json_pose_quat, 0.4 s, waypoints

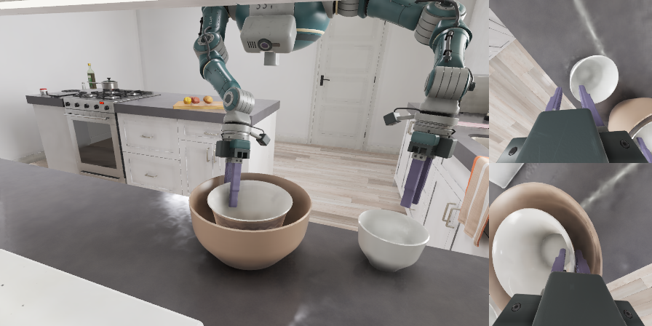R 424 6 84, 39 7 -92, -61 -72 -31, 19. L 349 375 126, 13 -7 -99, 86 -49 15, 33. Camera 939 226 391, -88 -32 -36, -35 94 2
{"right": {"position": [0.424, 0.006, 0.084], "rotation": [0.106, -0.913, 0.356, -0.170], "gripper": 0.019}, "left": {"position": [0.349, 0.375, 0.126], "rotation": [0.064, 0.862, 0.500, 0.040], "gripper": 0.033}}

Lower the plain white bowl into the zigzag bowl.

{"right": {"position": [0.412, -0.010, 0.140], "rotation": [0.101, -0.913, 0.355, -0.174]}, "left": {"position": [0.355, 0.369, 0.093]}}
